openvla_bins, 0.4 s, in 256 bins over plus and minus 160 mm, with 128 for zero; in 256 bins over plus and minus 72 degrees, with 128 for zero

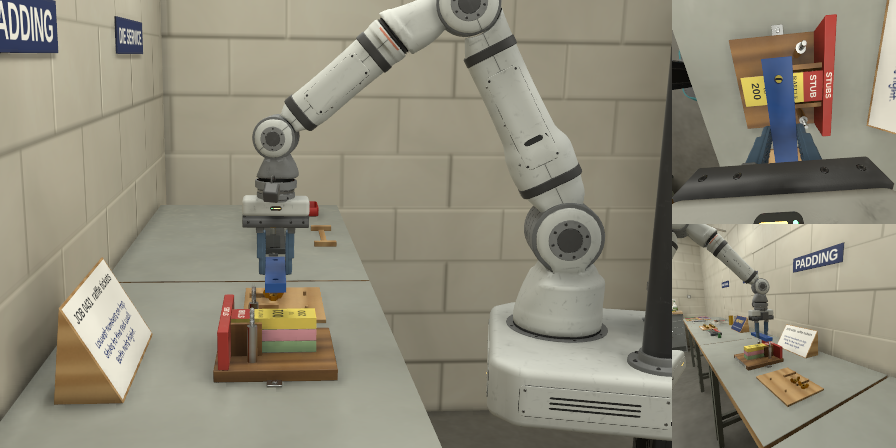R -104 73 1381, -2 98 21, -100 -1 -8, 34. Base. Camera 502, 1 -98 -20

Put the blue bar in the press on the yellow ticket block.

125 139 104 128 128 128 0 128 128 128
